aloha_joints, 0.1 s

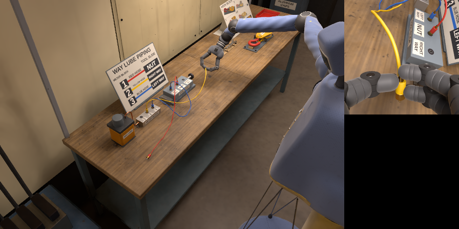R joints 94 59 -110 75 -44 45 109, 888 -447 131, 16 71 -68, 95 7 30, 2, tips 0 -15 158, 15 5 160, -15 14 160. Torso joints 773. Base. Camera 3 1018 1294, 46 -57 -68, -79 -61 -2
[1.645, 1.038, -1.927, 1.313, -0.768, 0.786, 1.894, 0.01, 0.000, -0.015, 0.158, 0.015, 0.005, 0.160, -0.015, 0.014, 0.160, 0.773, 0.000, 0.000, 0.000]

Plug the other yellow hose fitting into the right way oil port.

[1.501, 1.067, -1.772, 1.318, -0.599, 0.837, 2.092, 0.00, 0.000, 0.001, 0.148, 0.015, -0.010, 0.151, -0.015, -0.001, 0.152, 0.773, 0.000, 0.000, 0.001]
